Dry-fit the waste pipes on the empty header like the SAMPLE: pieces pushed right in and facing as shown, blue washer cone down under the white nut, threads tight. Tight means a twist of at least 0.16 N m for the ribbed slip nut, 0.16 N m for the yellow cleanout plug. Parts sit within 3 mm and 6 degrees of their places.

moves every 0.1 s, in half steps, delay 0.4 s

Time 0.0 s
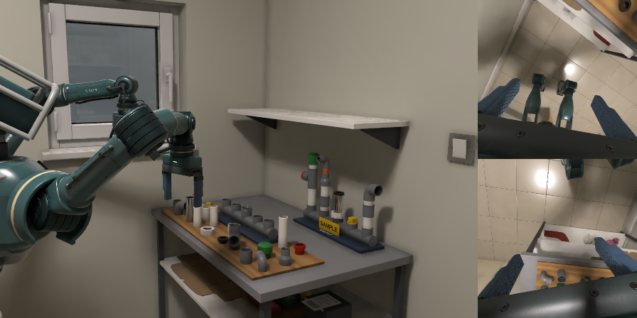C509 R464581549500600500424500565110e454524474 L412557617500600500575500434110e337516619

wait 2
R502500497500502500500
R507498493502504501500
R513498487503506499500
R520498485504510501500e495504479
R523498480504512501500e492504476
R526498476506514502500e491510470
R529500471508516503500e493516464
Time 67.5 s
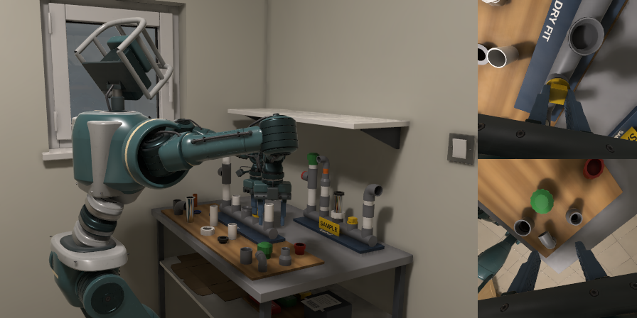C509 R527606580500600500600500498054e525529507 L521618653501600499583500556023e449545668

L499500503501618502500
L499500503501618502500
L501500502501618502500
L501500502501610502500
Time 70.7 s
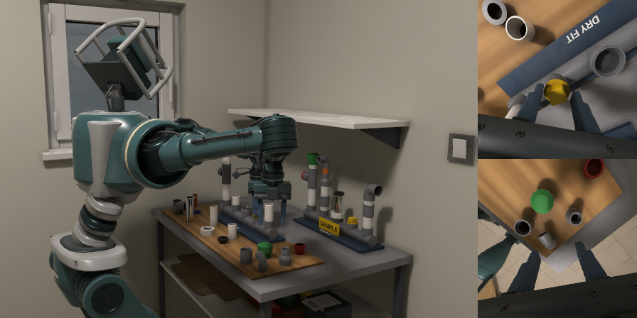C509 R527606580500600500600500498054e525529507 L520618654500600500510500600042e449544668

L500500500500382500500
L500500500500384500500
L500500500502384499500
L500498500502382499500
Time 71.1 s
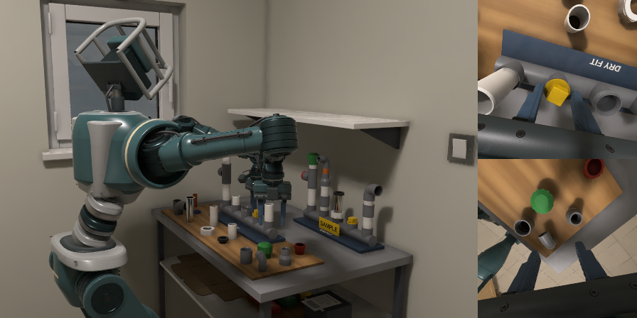C509 R527606580500600500600500498054e525529507 L520619654500600500431500573042e450541667

L500500500499408498460
L500500500500454500460
L500500500500488500463
hold
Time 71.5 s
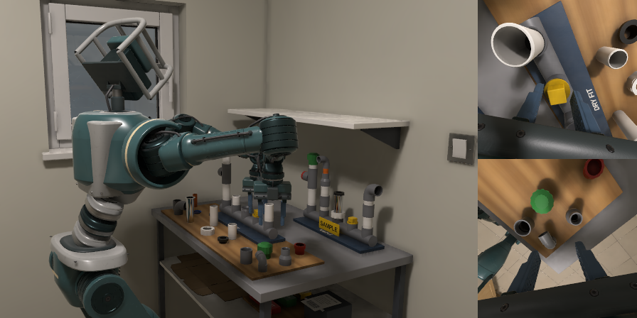C509 R527606580500600500600500498054e525529507 L520618654500600500400500496042e450540666

hold
hold
L500500500500526500500
L500500500500572500500
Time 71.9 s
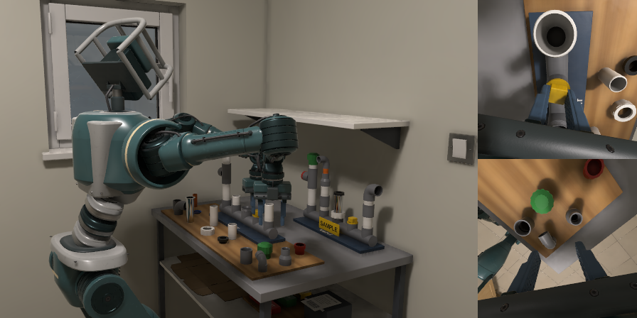C509 R527606580500600500600500498054e525529507 L520618654500600500403500475023e450539666

L500500500500604500500
L500500500498616501500
L500500500498618501500
L500500500500616500500e501504502
L500500500501616502500
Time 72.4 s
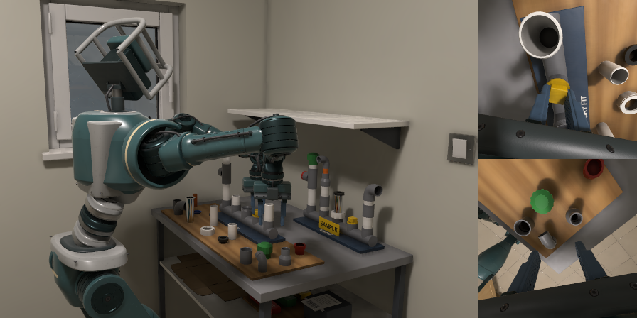C509 R527606580500600500600500498054e525529507 L521618654500600500400500509023e450540667

L500500500499618503500
L500500500499618503500
L498500501501618502500
L498500501501618502500
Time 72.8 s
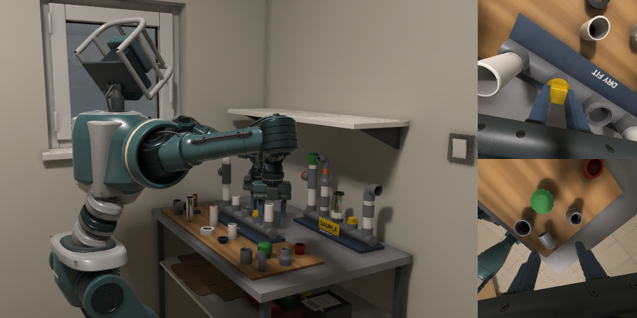C509 R527606580500600500600500498054e525529507 L521619654501600500441500581023e449542667

L498500501499618503500
L498500501501616502500
L498500501501618502500
L498500501501618502500
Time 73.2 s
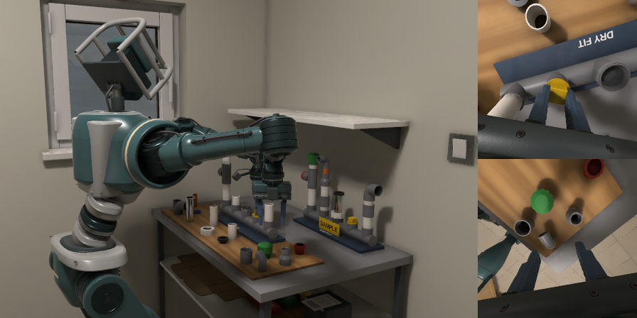C509 R527606580500600500600500498054e525529507 L521619653501600500522500597023e449544668

L498500501501618502500
L498500501501618502500
L498500501501616502500
L500500500501616502500e507500495
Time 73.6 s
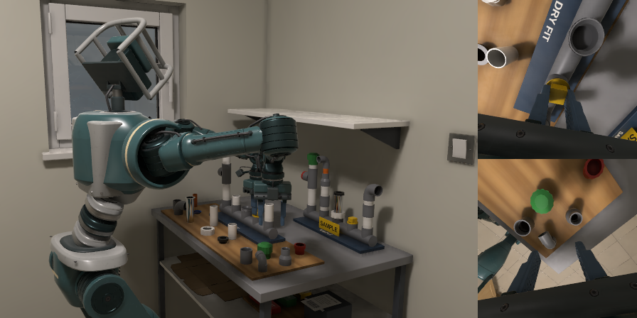C509 R527606580500600500600500498054e525529507 L521619653501600500588500547023e448546669

L500500500501618502500
L500500500501618502500
L500500500501618502500
L500500500501592502500
